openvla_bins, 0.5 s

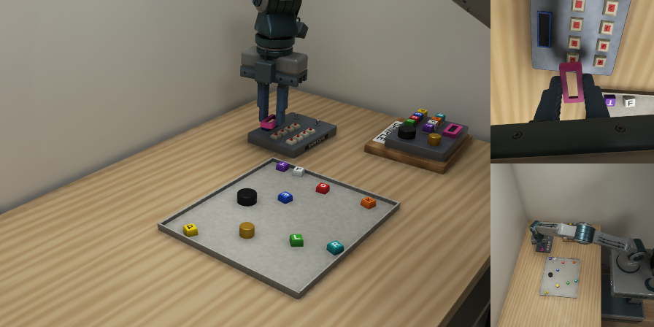R 49 -87 1119, -2 90 45, 88 23 -42, 23. Base. Camera 1318, 2 -89 -45

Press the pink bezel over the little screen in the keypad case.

129 123 172 127 157 143 0 128 128 128
